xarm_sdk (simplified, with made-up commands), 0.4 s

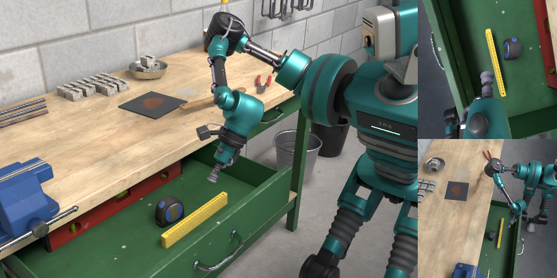R 438 -273 145, 47 -16 -87, -4 -99 16, 40. Camera 1060 252 691, -67 -57 -47, -65 76 0
arm.set_servo_cartesian([437.8, -273.2, 144.7, 169.7, -27.7, 2.7])
arm.set_gripper_position(850)

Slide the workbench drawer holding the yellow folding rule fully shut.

arm.set_servo_cartesian([417.3, -187.7, 145.5, 167.6, -18.7, 2.8])
